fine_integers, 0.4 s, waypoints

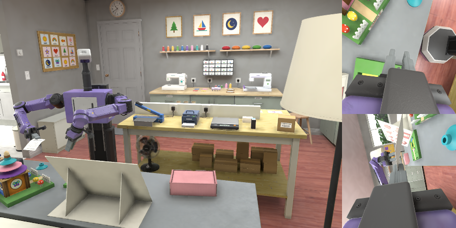R 496 -157 947, 61 78 -8, -5 -7 -100, 0. L 616 119 939, -4 -47 -88, -100 7 0, 20. Base. Camera 1874 864 1465, -96 -12 -25, -11 99 -2
49595,-15704,94727,-15873,5489,-5017,29,61622,11865,93932,18699,-20131,4614,2010,0,0,0

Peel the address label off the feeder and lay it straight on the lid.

49601,-15575,94740,-15879,5491,-5018,0,61516,12019,93917,18696,-20122,4624,2010,0,0,1799
